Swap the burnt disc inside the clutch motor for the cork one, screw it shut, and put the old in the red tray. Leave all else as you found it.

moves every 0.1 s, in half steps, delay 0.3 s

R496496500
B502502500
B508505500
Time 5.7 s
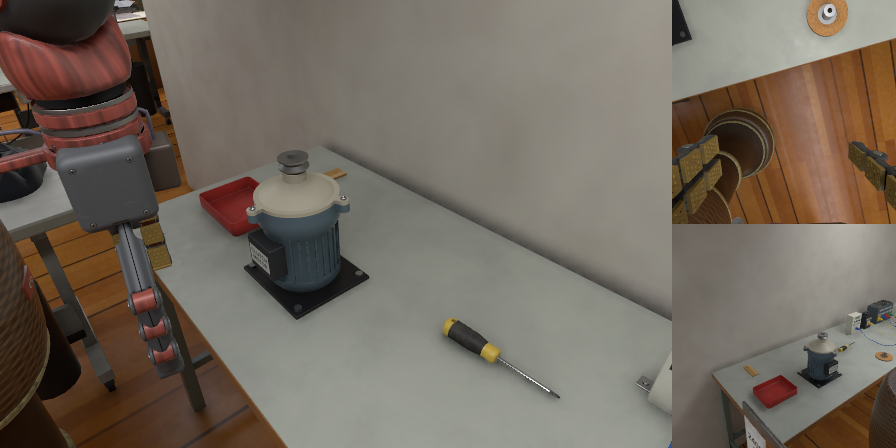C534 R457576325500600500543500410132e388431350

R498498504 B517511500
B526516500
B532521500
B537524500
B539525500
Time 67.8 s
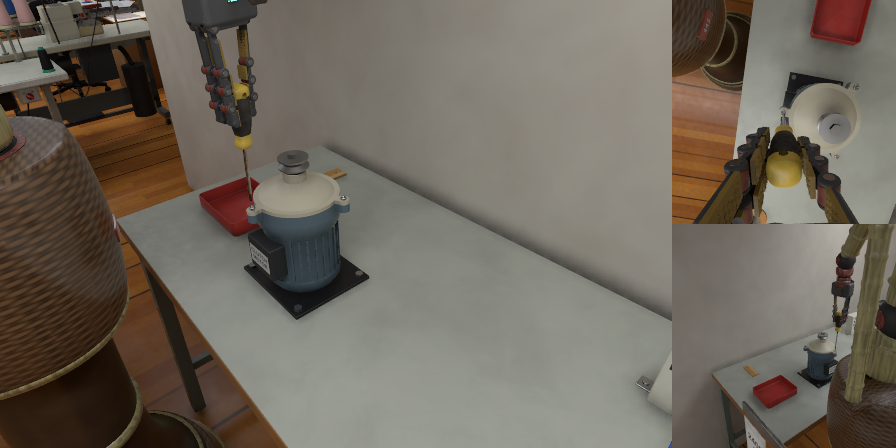C534 R460562422501600500578499563031e385420409

R492496499500620500500
R492498499500620502500
R492498501500622502500
R492498503500622500500
R494496504500622500500
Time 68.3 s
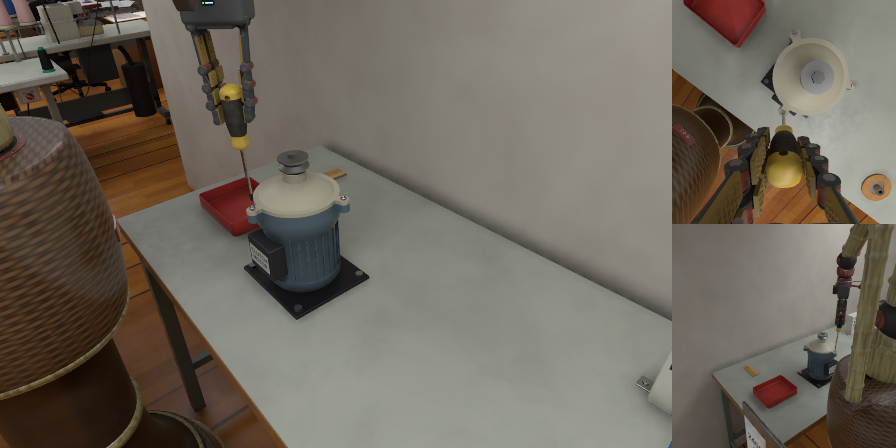C534 R459562422501600500592499462031e384420408

R494496504500620500500
R496496504500620500500
R496496504500622500500
R498496504500622500500
R500498504500622500500
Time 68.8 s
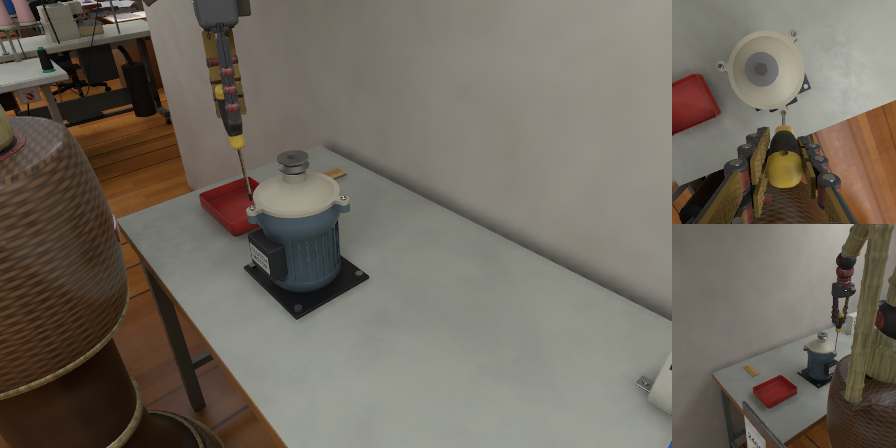C534 R458562423500600500510500401031e383420409

R502498504500622500500
R502496504500622500500
R504496504500622500500
R504496502500620500500
R504496500500614500500
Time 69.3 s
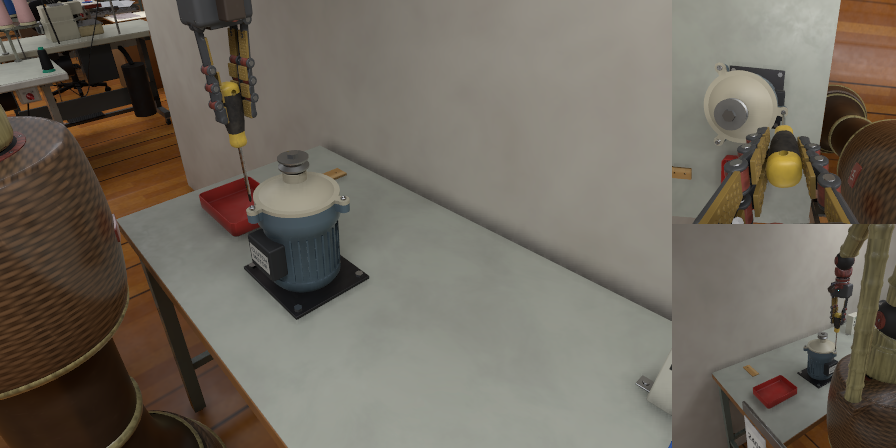C534 R458562424500600500417500444031e384420409

R502496498500574498500
R500496498500530498500
hold
hold
hold
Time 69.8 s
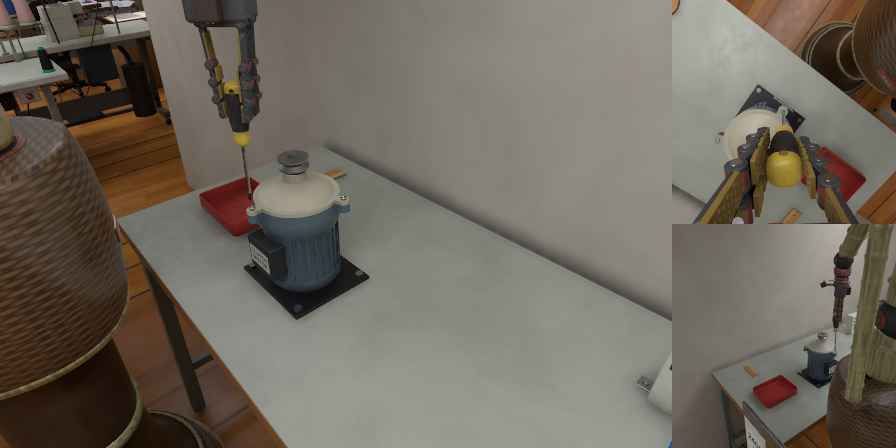C534 R459562425500600500404500527031e385420409

hold
hold
R498498500
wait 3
R498512496500486500500
R496526496500466500500
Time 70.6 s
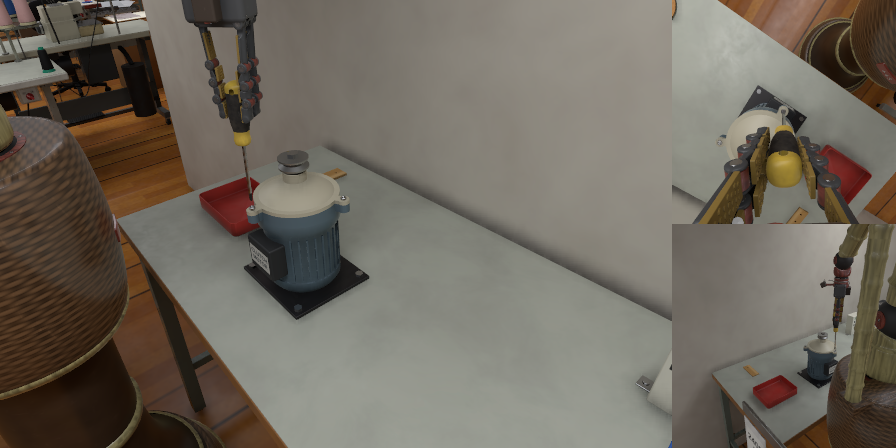C534 R459562425500600500404500527031e385420410

R494522494500432500500
R494506496500400500500
R492502495500382500500
R494502494500378500500
R495502492500378500500
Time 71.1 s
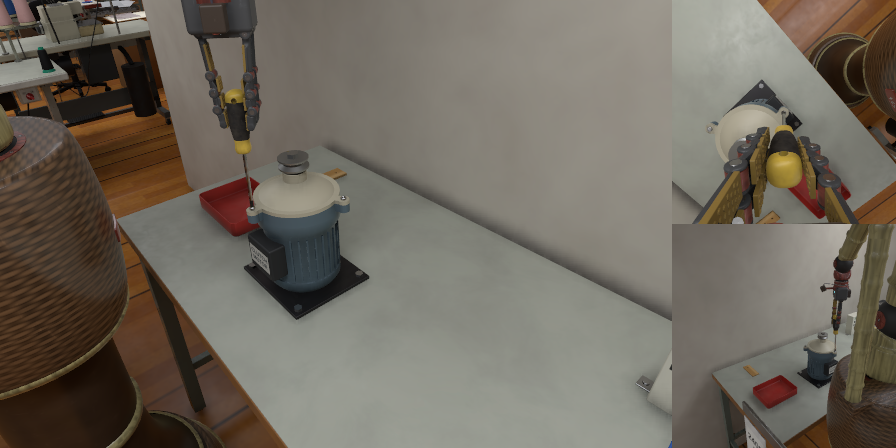C534 R459565425500600500401500483031e387421410

R495502492500378500500
R497502492500378498500
R497502492500378498500
R497502492500378498500
R499502492500378500500
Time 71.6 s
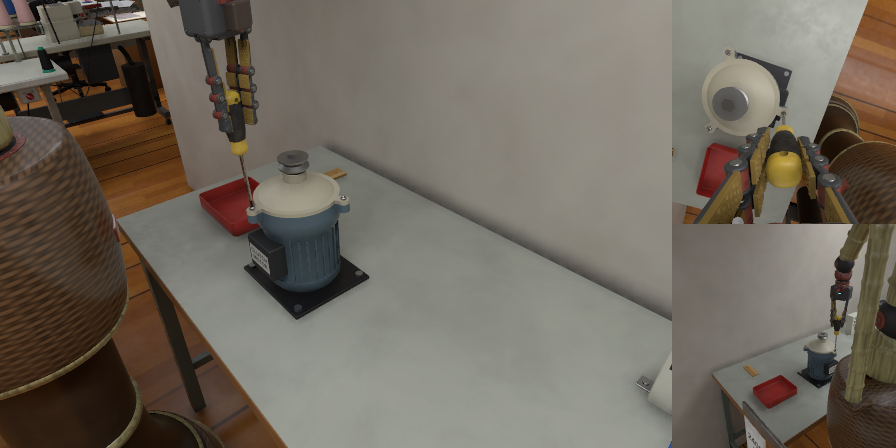C534 R458565423500600500468500405031e387421409

R500502494500378500500
R502502494500378500500
R502502496500378498500
R502502496502378498500
R502502498502378498500
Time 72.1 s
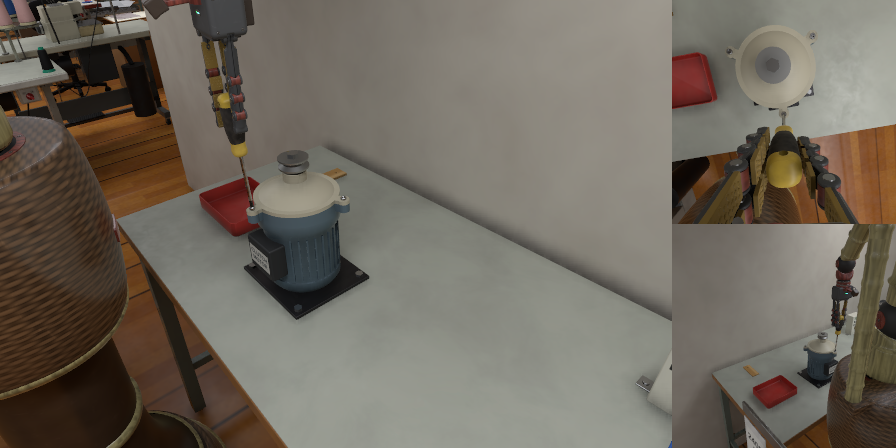C534 R458565422500600500568500427031e387421409

R504502498500378498500
R504502500500378498500
R504502500500378498500
R502502502502378498500
R502502502502378498500
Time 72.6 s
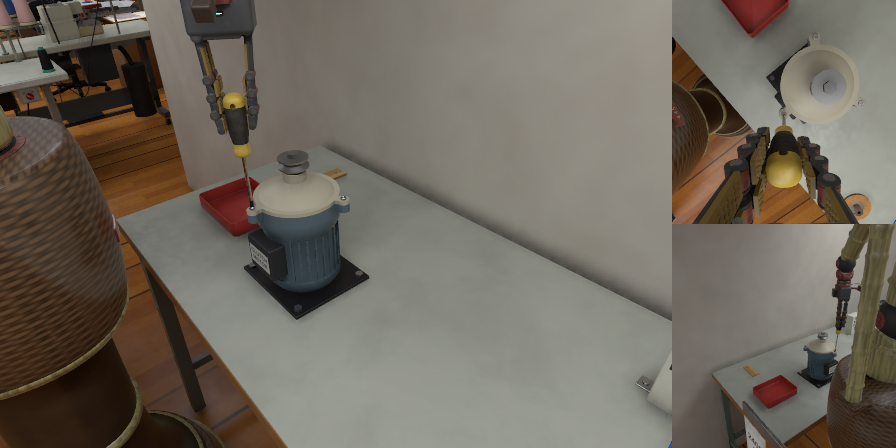C534 R460565422500600500597500525031e388421409

R500502504502378498500
R500500504502388498500
R498492502502440498500
R498482498500502498500
R498476496500562498500
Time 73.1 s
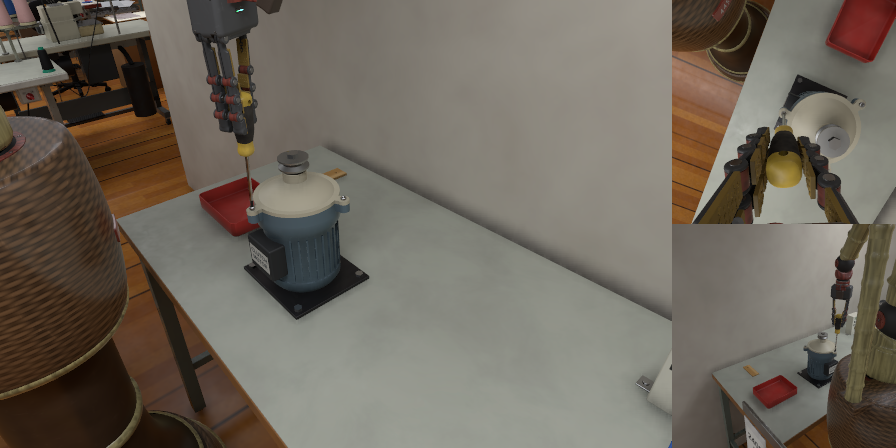C534 R461565423500600500526500597031e389422410

R495478492500600500500
R493488493500618500500
R494494494500622500500
R494496494500622500500
R494496496500620500500
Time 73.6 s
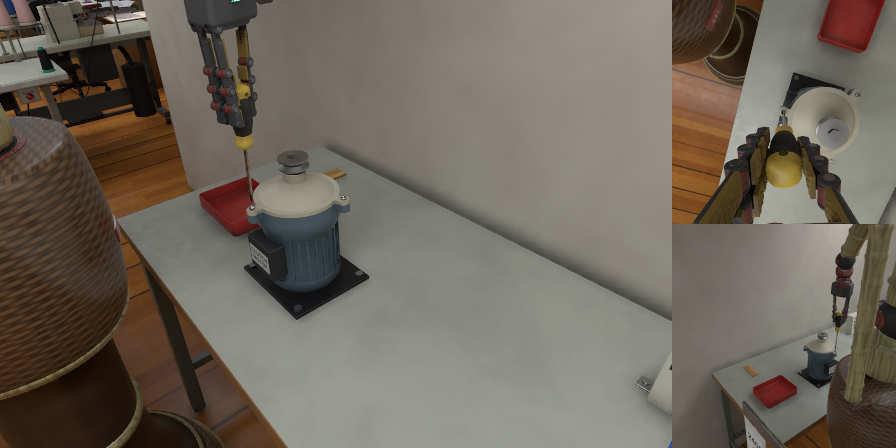C534 R460562422500600500571500571031e385420409

R492496497500620500500
R490498499500622500500
R490498501500622500500
R492498501500620500500
R494496502500620500500
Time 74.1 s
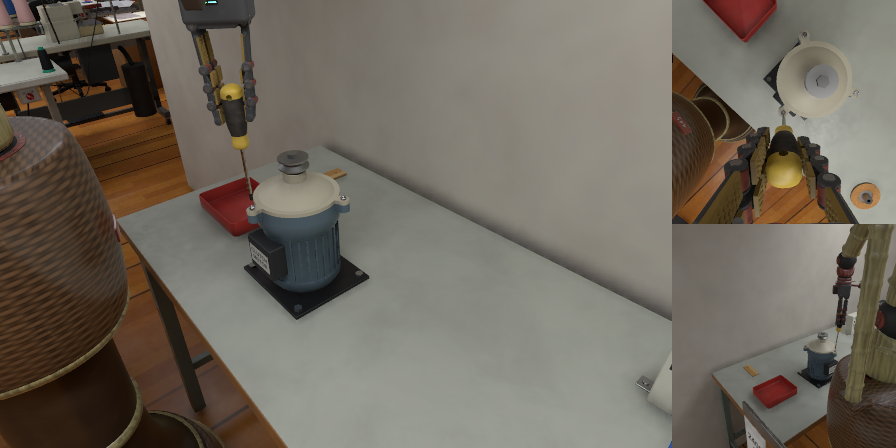C534 R459562421500600500596500471031e384420408

R494496504500622500500
R494496504500622500500
R496496504500622500500
R498496506502622500500
R498498506502622500500
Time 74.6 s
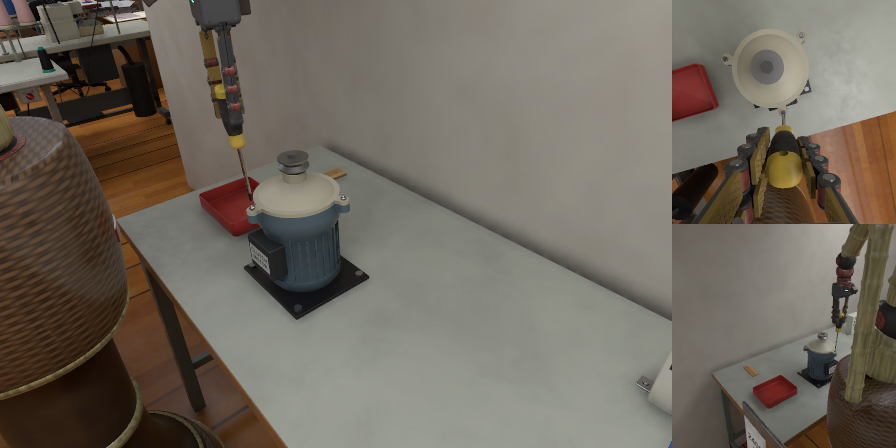C534 R457562423500600500520499402031e383420409

R500498504500620500500
R502498504500620500500
R504496504500622500500
R504496502500622500500
R504496500500622500500
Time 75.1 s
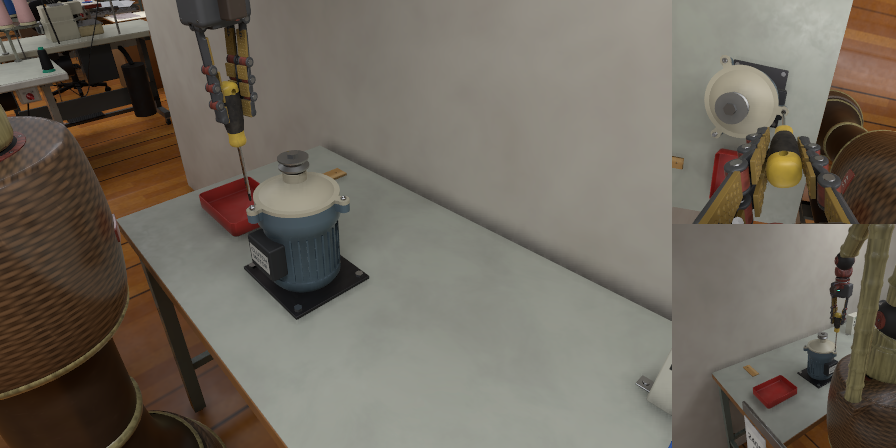C534 R458562424500600500424500435031e384420409

R504496498500614500500
R502496498500574500500
R500496498500530498500
hold
hold
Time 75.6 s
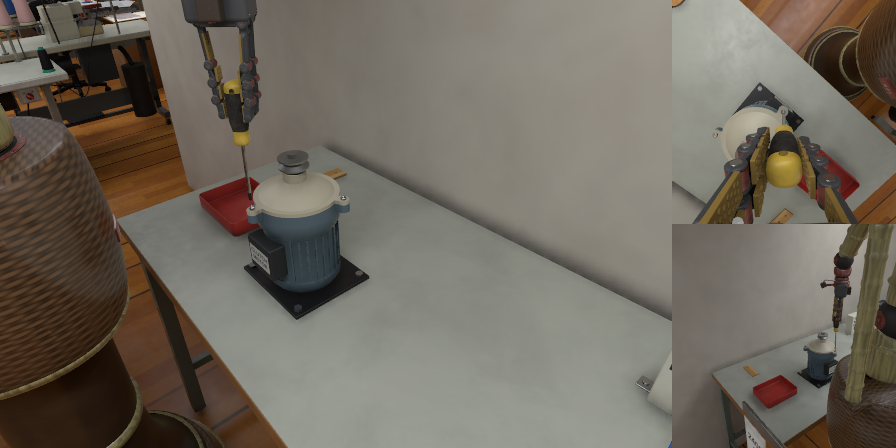C534 R459562425500600500403500525031e385420409

R496512498500486500500
R496526498500466500500
R494524498500430502500
R494508496500398500500
R492502495500382500500
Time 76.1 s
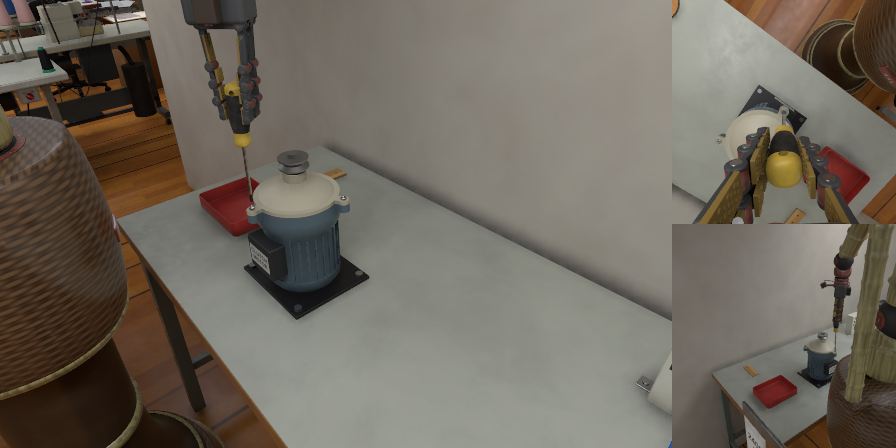C534 R459564425501600500401501517031e386421410

R491502493500380500500
R493502492500378500500
R495502492500378500500
R497502492500378500500
R497502492500378500500
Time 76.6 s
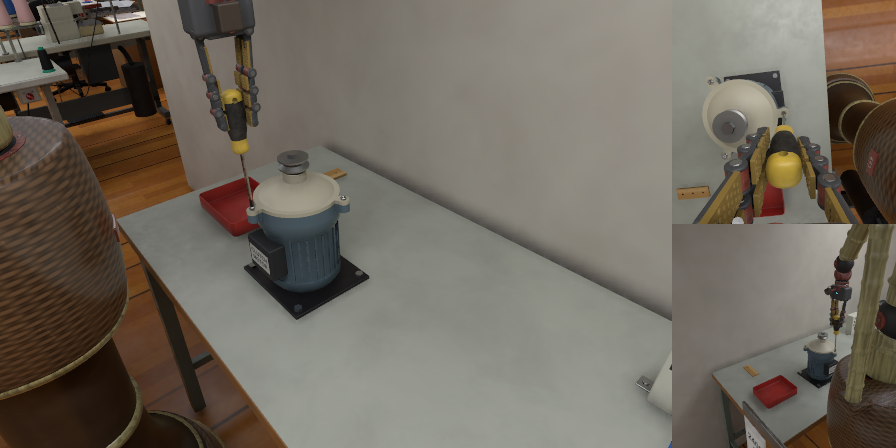C534 R458565424500600500431500427031e386421410

R499502492500378498500
R499502492500378498500
R500502494500378498500
R500502494500378498500
R502502496500378500500
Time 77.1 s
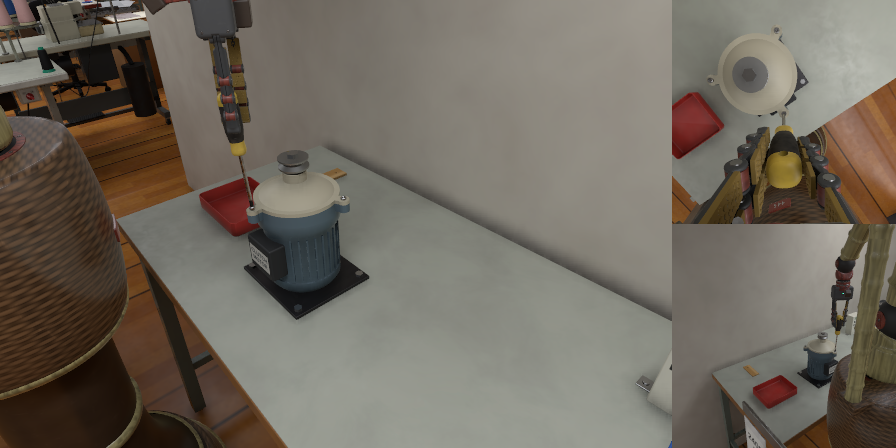C534 R458565423500600500531500405031e386421409

R504502496500378500500
R504502498500378500500
R502502498502378498500
R502502498502378498500
R502502500502378498500
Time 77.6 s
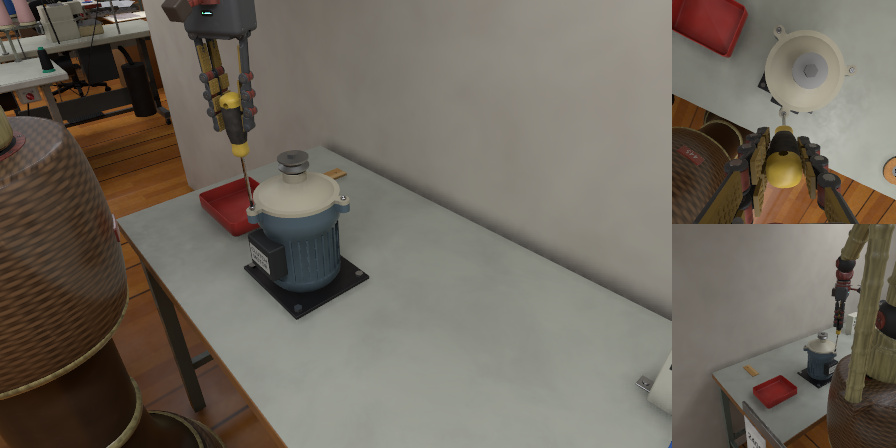C534 R459565422499600500598501482031e387421409

R502502502500378498500
R502502504500378498500
R502502504500378500500
R500500504502388500500
R500490500502440498500
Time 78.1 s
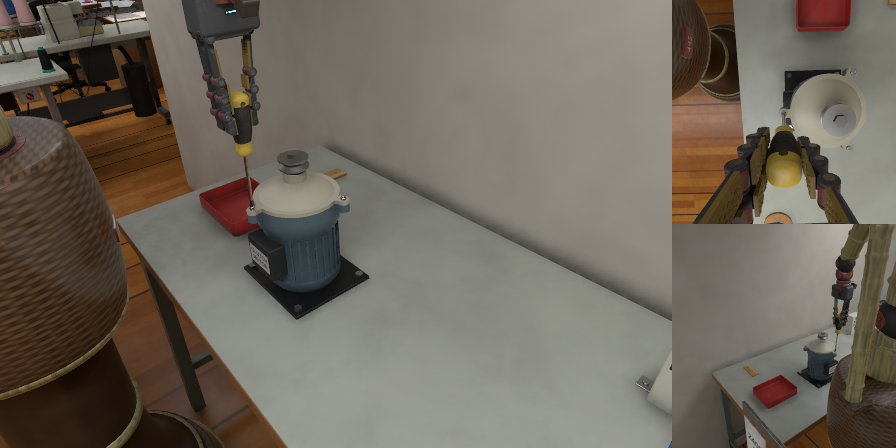C534 R460565422500600500562500578031e388421409

R498482498502502498500
R496476494500562498500
R493478493500600500500
R493486493500618500500
R496494494500620500500
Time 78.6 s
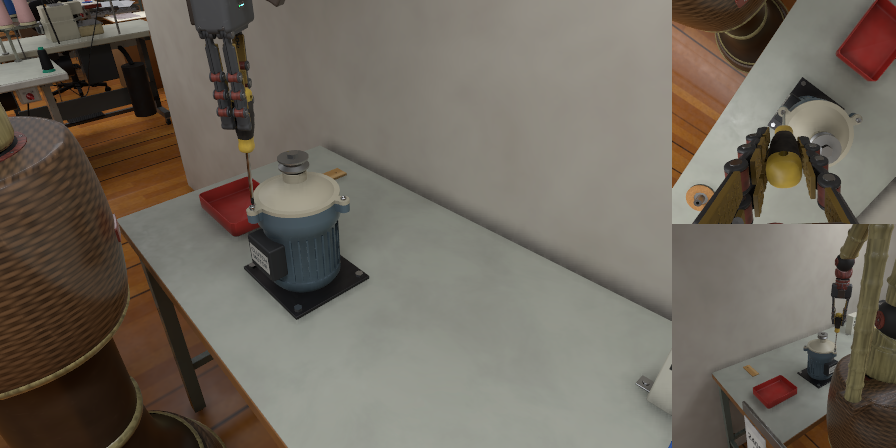C534 R461563423500600500536500593031e386421409

R494498494500620500500
R494498496500622500500
R492496497500622500500
R490496499500622500500
R490496501500622500500
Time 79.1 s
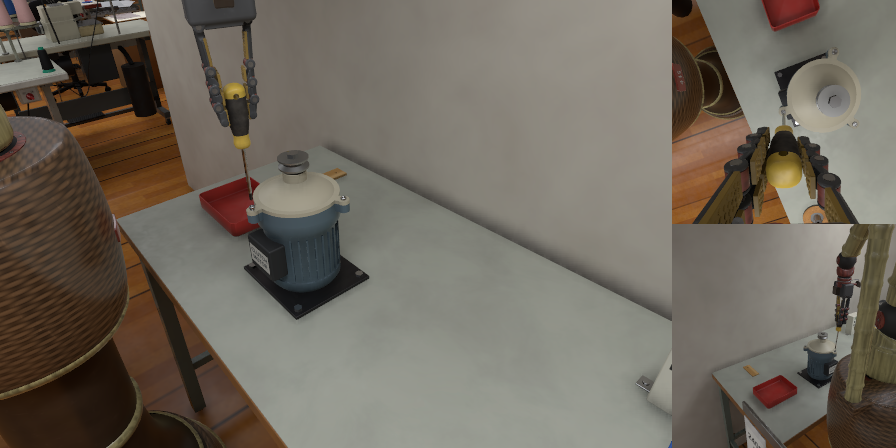C534 R459562422501600500597499525031e385420409

R492498503500620502500
R494498502500620502500
R494498504500622500500
R494496504500622500500
R494496504500622500500
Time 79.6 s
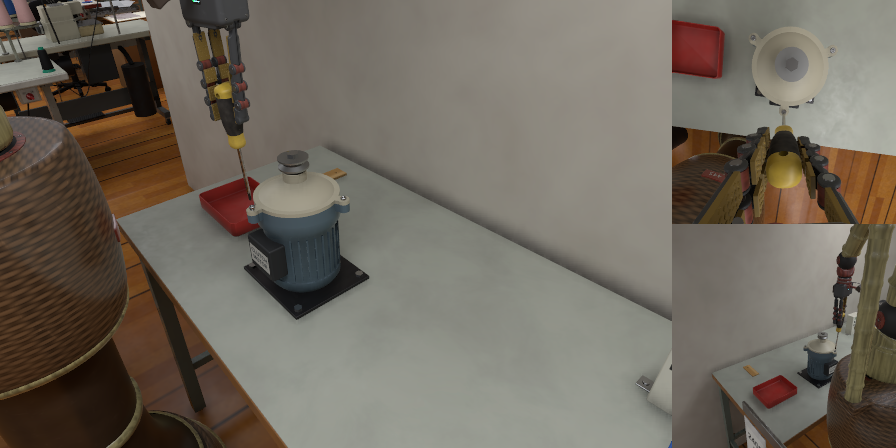C534 R458562422500600500560500420031e384420409

R498496506500622500500
R500496506500622500500
R502496506500620500500
R502498504500620500500
R502498502500622500500
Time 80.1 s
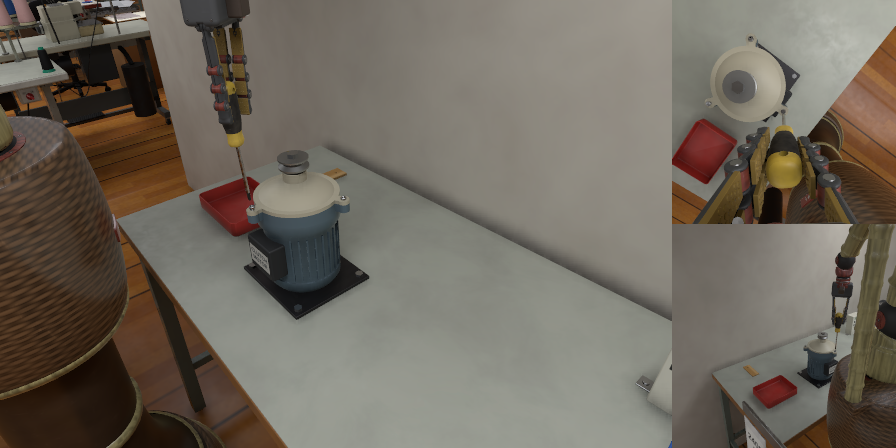C534 R457561424500600500457500410031e383420409

R504496502500622498500
R504496500500622498500
R504496500500614500500
R502498498500574500500
R500496498500530500500
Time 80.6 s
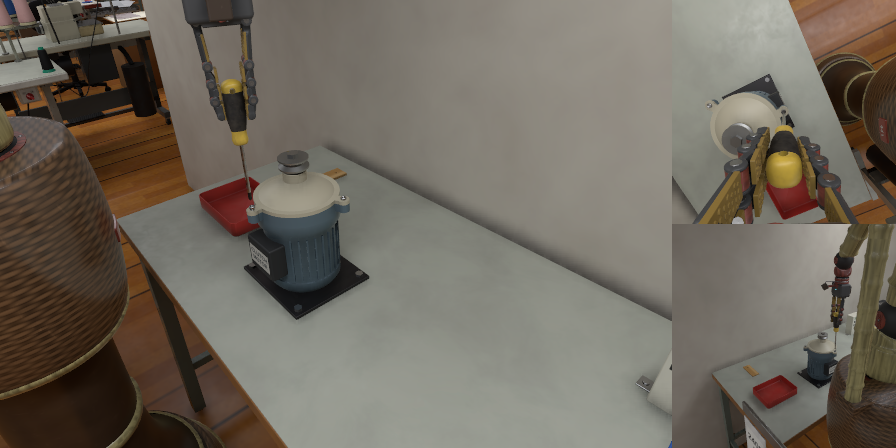C534 R459561425501600500400501495031e384420409

hold
R498496498
R498500498500496500500
R498514498500486500500
R496526496500468500500
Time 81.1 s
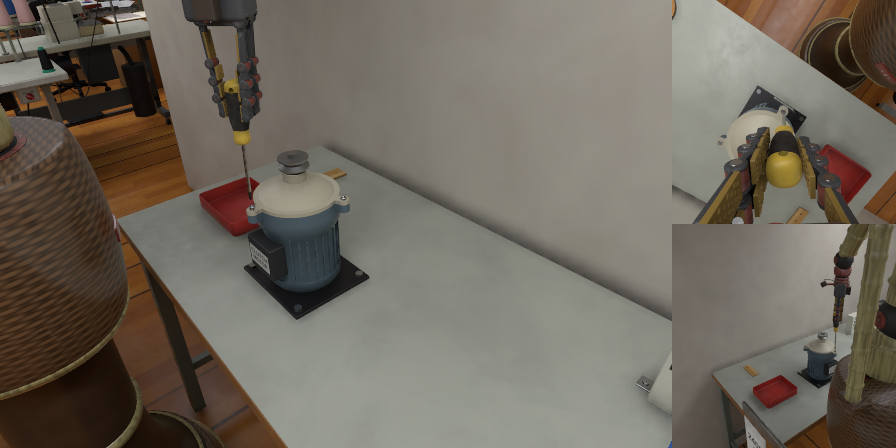C534 R459561425500600500404500528031e385420409

R494520496500432500500
R494506496500398500500
R492500495500382500500
R491500493500378500500
R493500493500378500500
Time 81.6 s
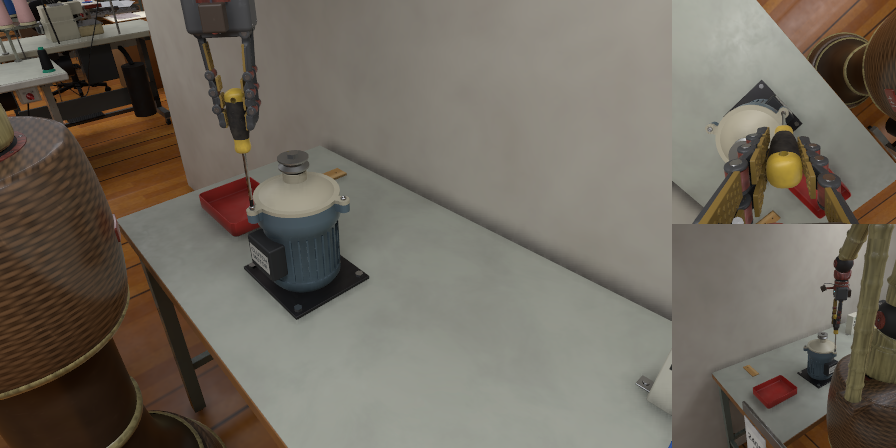C534 R459565425500600500401500483031e387421410

R495500492500378500500
R497500492500378500500
R498500494500378500500
R500500494500378498500
R500500494500378498500
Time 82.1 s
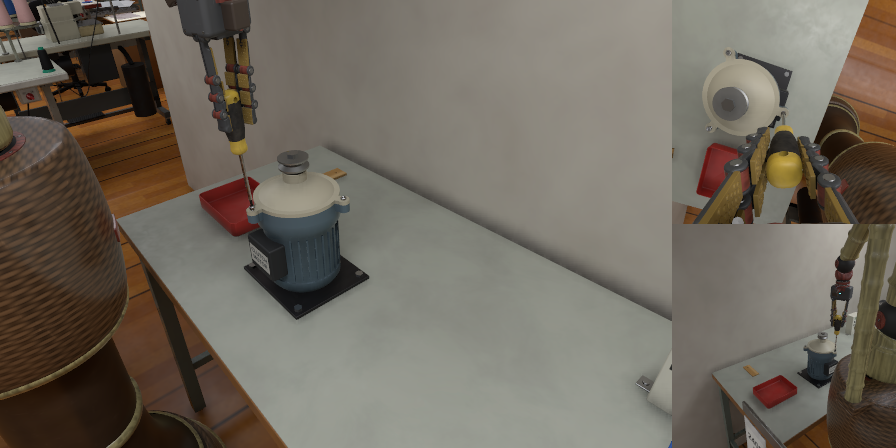C534 R458565423500600500468500405031e386421409

R502500494500378498500
R502500494500378500500
R502500496500378500500
R502500496500378500500
R502500498500378500500
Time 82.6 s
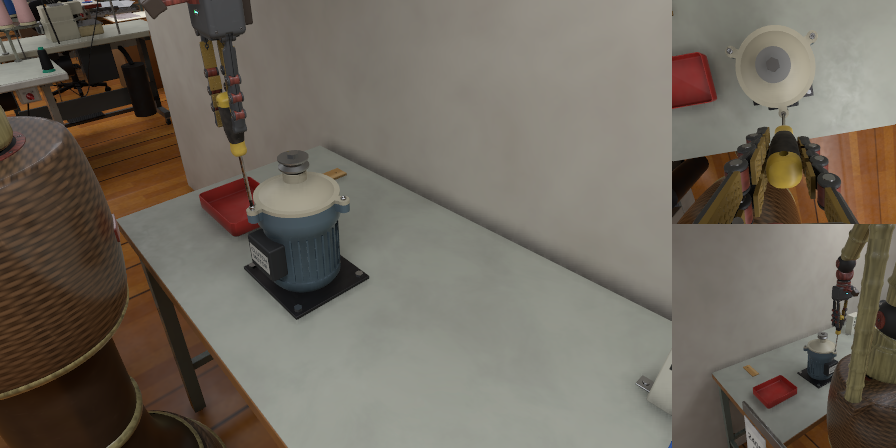C534 R458565422500600500568500427031e386421409

R502500498502378500500
R502500500500378500500
R502500500500378500500
R502500502500378500500
R500500502500380500500
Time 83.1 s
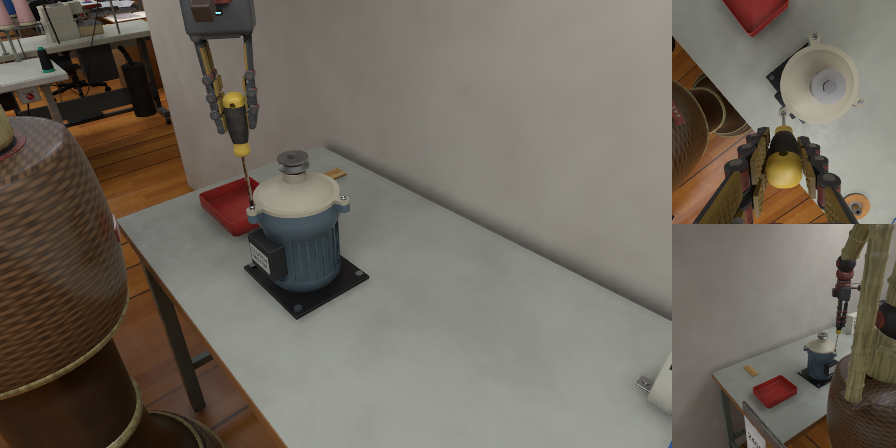C534 R460565422500600500597500526031e387421409

R500500504500378500500
R500500502500388500500
R500490500500440500500
R498480498500504500500
R498476494500564500500
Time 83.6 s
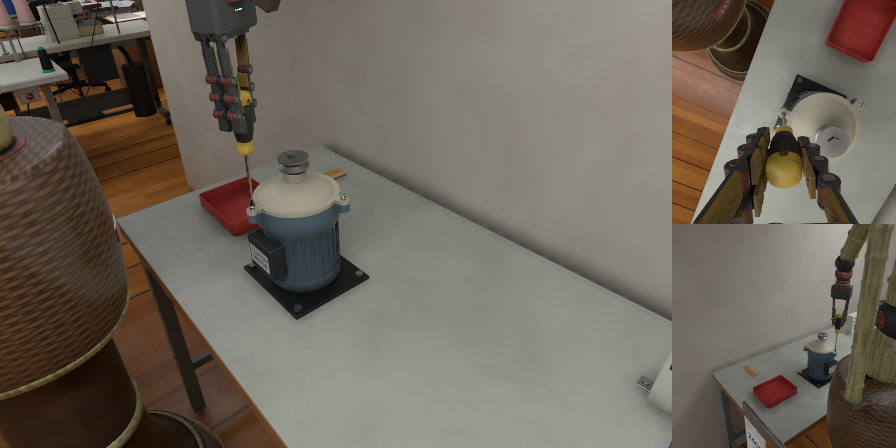C534 R460565423500600500526500597031e388421409

R495480492500600500500
R493488493500618500500
R494494494498620500500
R494498496498620500500
R494498496500620500500
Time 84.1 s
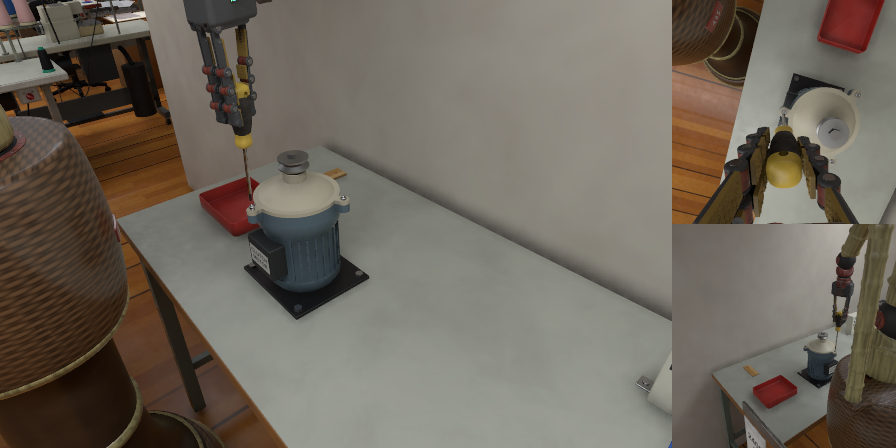C534 R460561422500600500571500571031e385420409

R492496497500622500500
R490496499500622500500
R490496501500622500500
R492496503500622500500
R494496502500620500500
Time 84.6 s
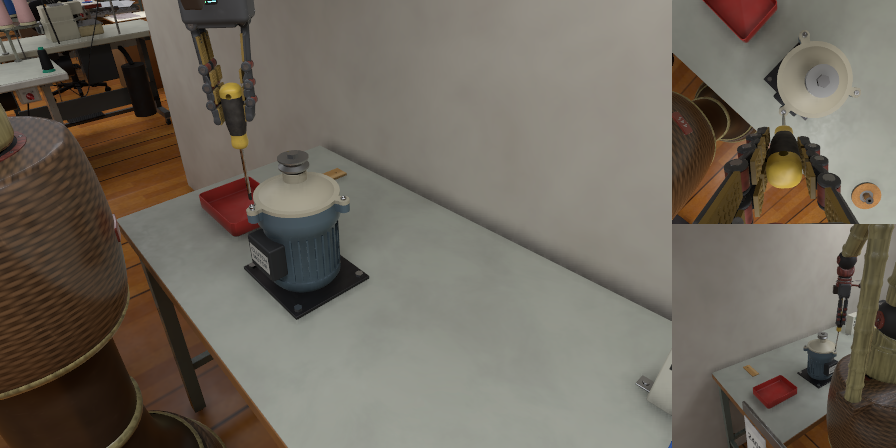C534 R459561421500600500596500471031e384420408

R494498504500620500500
R494498504500622500500
R496496504500622500500
R498496504500622500500
R500496506500622500500
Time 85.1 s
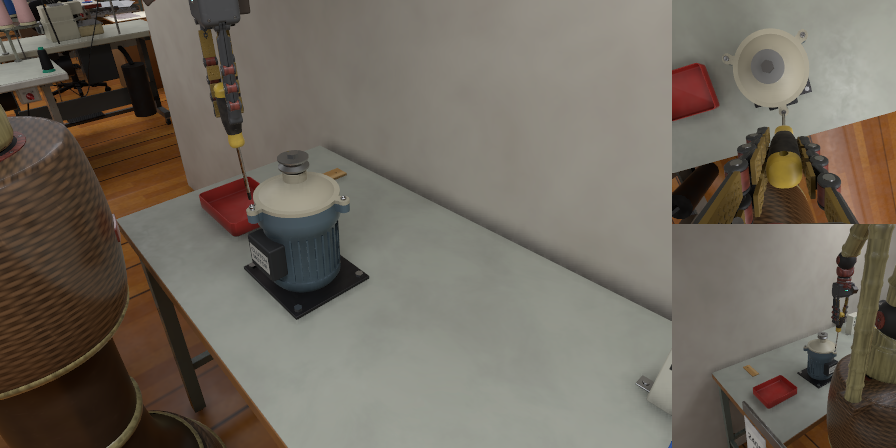C534 R457561423500600500520500402031e383420409

R500498506500622500500
R502496504500620500500
R504496502500620500500
R504496502500622500500
R504498500500622500500
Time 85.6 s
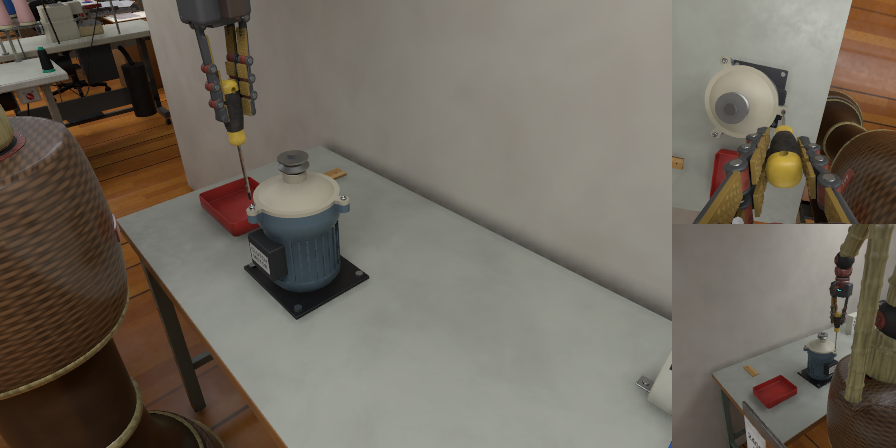C534 R458561424500600500424500435031e384420409

R504498498500614498500
R502496498500574498500
R498496498500530500500
hold
R498498498500500500500
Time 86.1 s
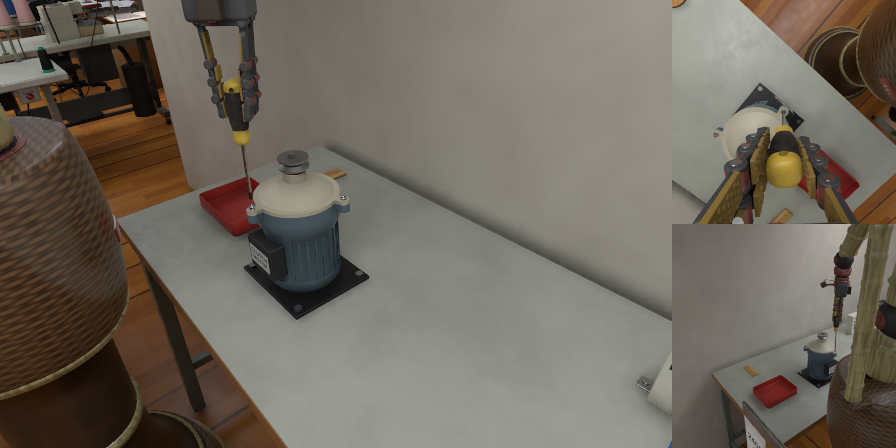C534 R459561425500600500403500525031e384420409

hold
R498500498500498500500
R498512498500486500500
R498524498500466500500
R496520496500432500500
R494506496502400500500
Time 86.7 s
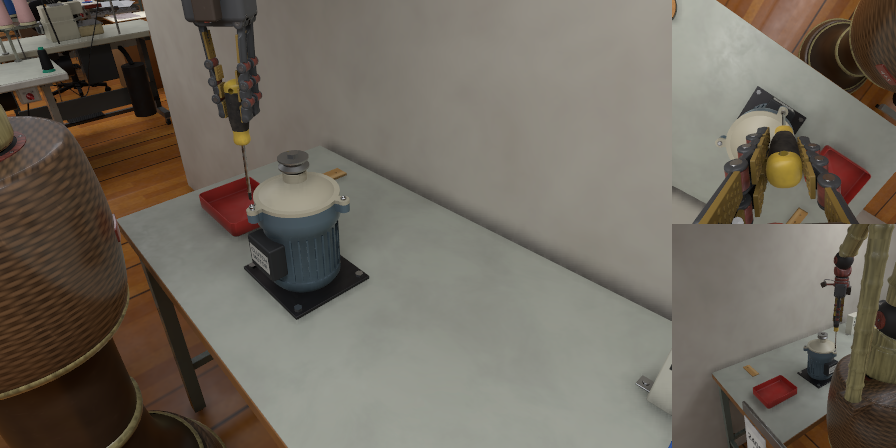C534 R459562425500600500403500524031e385420410

R492500495502382498500
R494500494500378498500
R496500494500378500500
R497500492500378500500
R497500492500378500500
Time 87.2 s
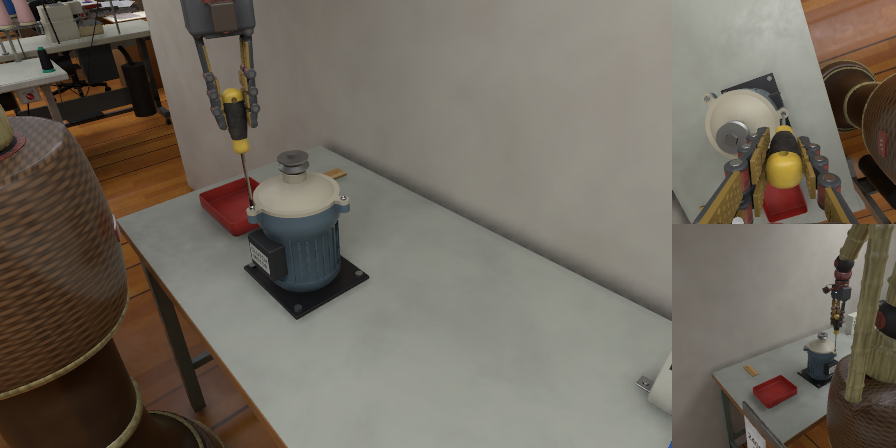C534 R458565424500600500417501444031e386421409

R497500492500378498500
R500500494500378498500
R500500494500378498500
R502500494500378500500
R502500494500378500500
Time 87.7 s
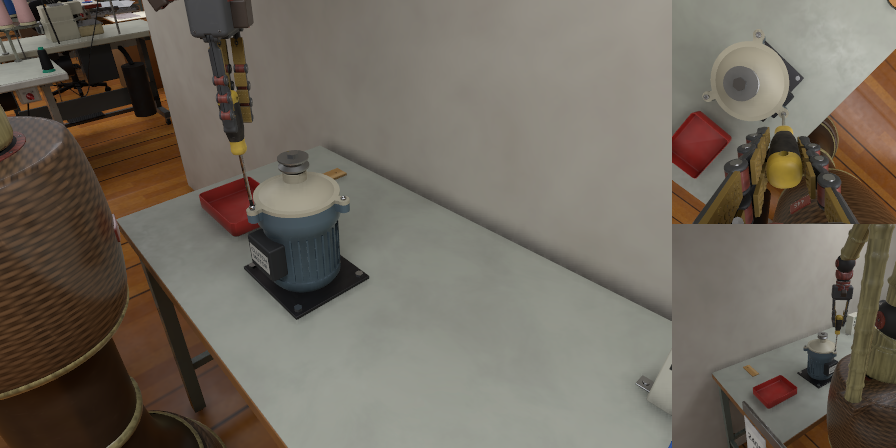C534 R458565423500600500499500400031e386421409

R502500496500378498500
R502500496500378498500
R502500498500378498500
R504500498500378500500
R504500500500378500500
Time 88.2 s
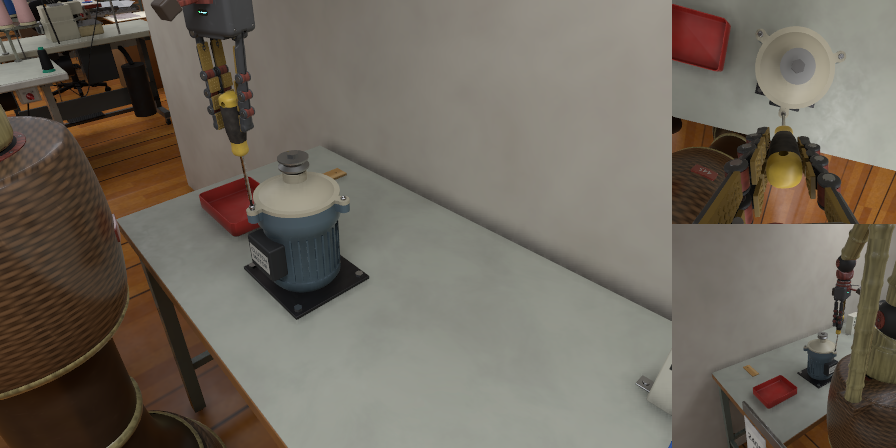C534 R459565422500600500588500452031e387421409

R502500500500378500500
R500500502500378498500
R500500502502378498500
R500500502500378500500
R502500502500386500500
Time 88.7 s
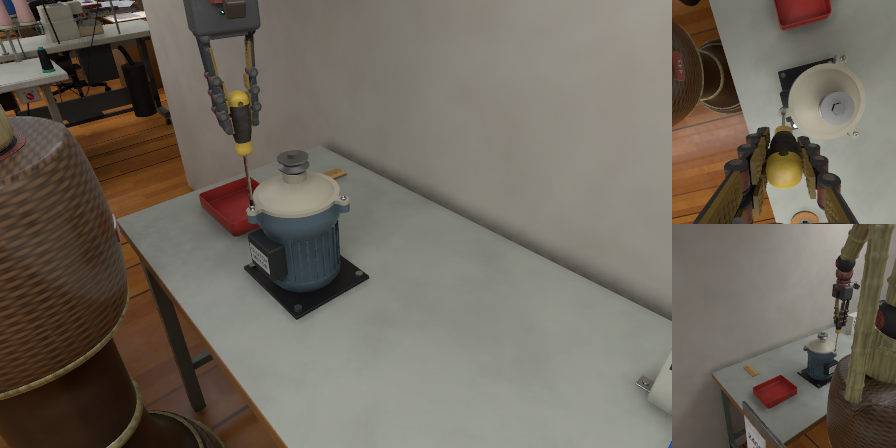C534 R460565422500600500578500563031e388421409

R500500502500424500500
hold
R496500498500494498500
hold
R498500498
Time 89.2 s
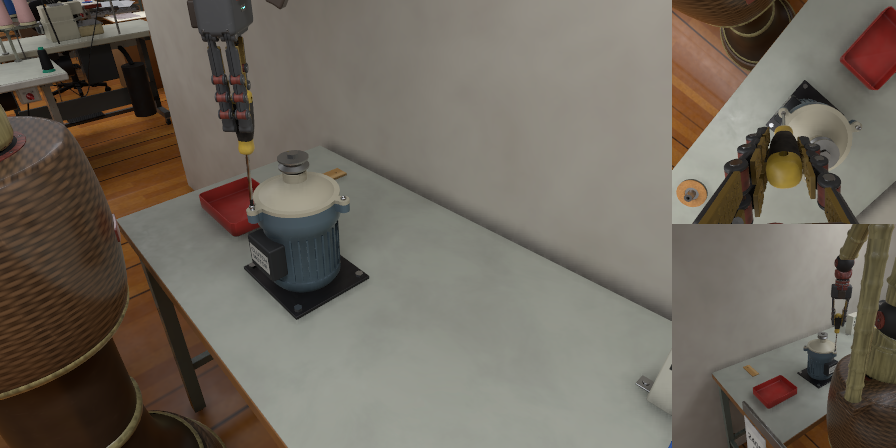C534 R461565423500600500512500599031e388421410

R500498498500504500500
R502486498500518500500
R504474496500538500500
R511470491500570500500
R519476486500596500500
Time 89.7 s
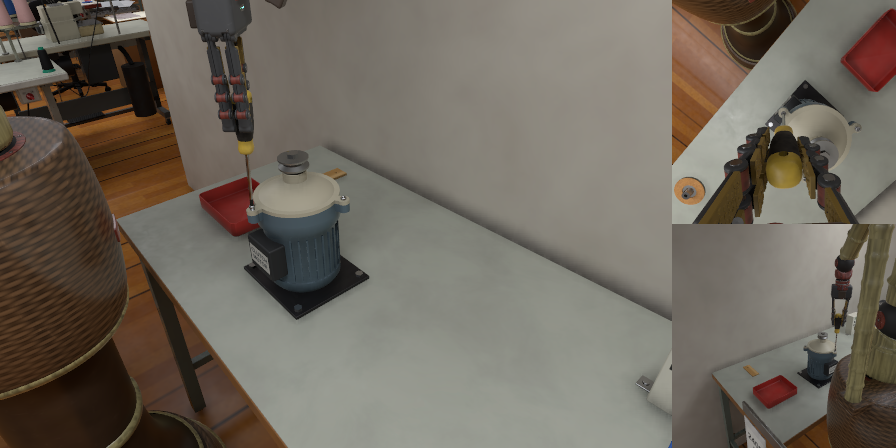C534 R461564423500600500517500599031e388421409

R527484484500612500500
R529486484500614500500
R529486486498616500500
R527486488498616500500
R529488492498616498500
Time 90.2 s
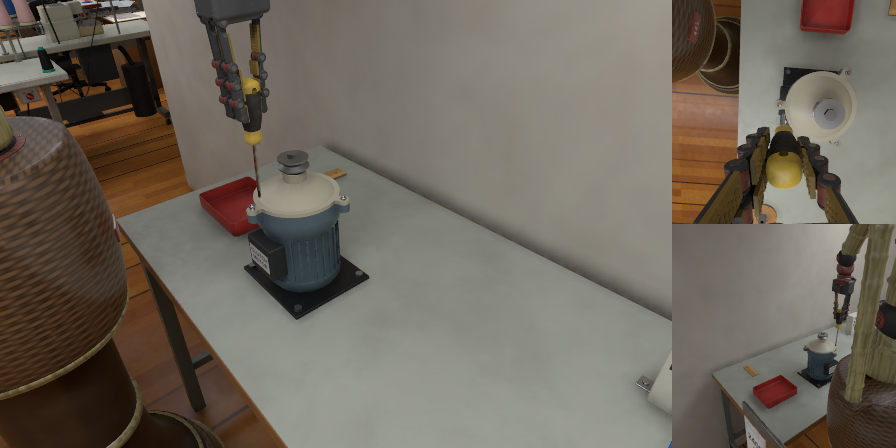C534 R466559420500600501583500555031e389421408

R532494495500614498500
R534496501500614500500
R534496503500616500500
R534498503500616500500
R532498503500616498500
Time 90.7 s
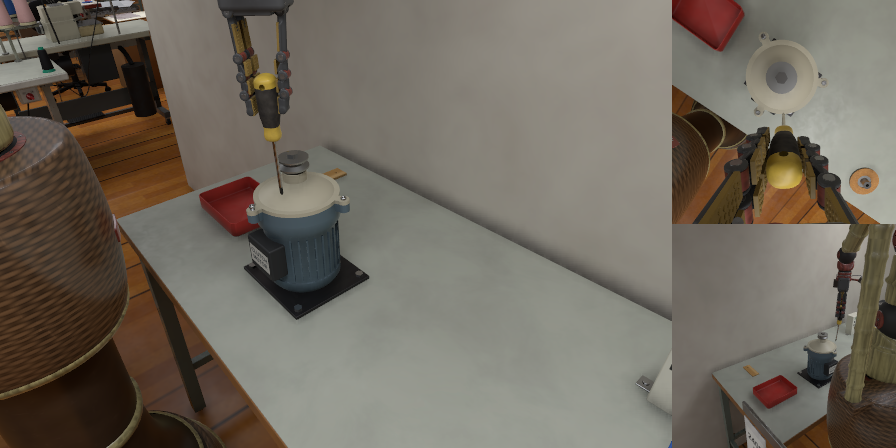C534 R475558419500600500591500458031e394422408

R532496503500616498500
R534494503500616498500
R532496503500616500500
R532498503500616500500
R529500508500614500500
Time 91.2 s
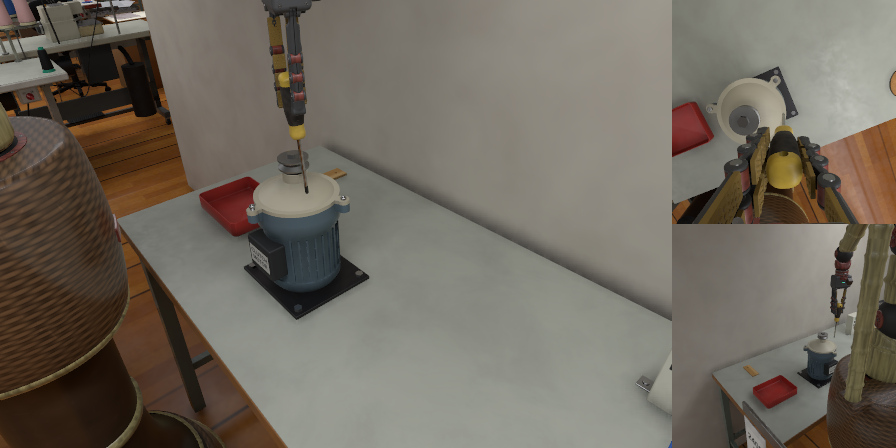C534 R484558420500600500510500401031e401425409

R525498512500614498500
R519498517500616498500
R518498519500616498500
R518500519500616500500
R520500519500616500500
